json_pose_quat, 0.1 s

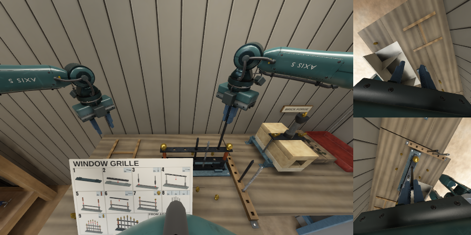R 459 -191 353, 0 0 -100, -82 -57 0, 9. L 471 286 300, 0 0 -100, 78 -63 0, 38. Base. Camera 116 0 619, 80 0 -60, 0 -100 0
{"right": {"position": [0.459, -0.191, 0.353], "rotation": [0.000, 0.885, -0.466, -0.001], "gripper": 0.009}, "left": {"position": [0.471, 0.286, 0.300], "rotation": [0.001, -0.902, -0.432, 0.001], "gripper": 0.038}, "base": [0.000, 0.000, 0.000]}

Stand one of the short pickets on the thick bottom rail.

{"right": {"position": [0.459, -0.191, 0.347], "gripper": 0.000}}
